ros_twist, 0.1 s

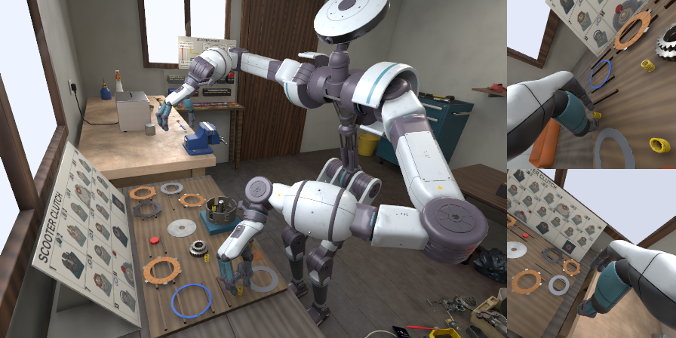R 600 -367 286, 0 1 -100, 100 0 0, 91, tips 22 2 153, 30 112 155, 6 115 154. L 663 296 45, -1 42 -91, -98 -20 -8, 10, tips 21 -36 153, 23 -79 155, 9 -54 93. Base. Camera 953 734 647, -51 -74 -44, -84 53 8

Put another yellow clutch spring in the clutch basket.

right_twist: {linear: {x: 0.000, y: 0.000, z: 0.000}, angular: {x: 0.00, y: 0.00, z: 0.00}}
right_gripper: {position: 0.088}
right_thumb: {thumb_x: 0.000, thumb_y: 0.000, thumb_z: 0.000}
right_index: {index_x: 0.000, index_y: 0.000, index_z: 0.000}
right_middle: {middle_x: 0.000, middle_y: 0.024, middle_z: 0.000}
left_twist: {linear: {x: 0.000, y: 0.000, z: 0.000}, angular: {x: 0.00, y: 0.00, z: 0.00}}
left_gripper: {position: 0.010}
left_thumb: {thumb_x: 0.000, thumb_y: 0.000, thumb_z: 0.000}
left_index: {index_x: 0.000, index_y: 0.000, index_z: 0.000}
left_middle: {middle_x: 0.000, middle_y: 0.000, middle_z: 0.000}
cmd_vel: {linear: {x: 0.000, y: 0.000}, angular: {z: 0.00}}
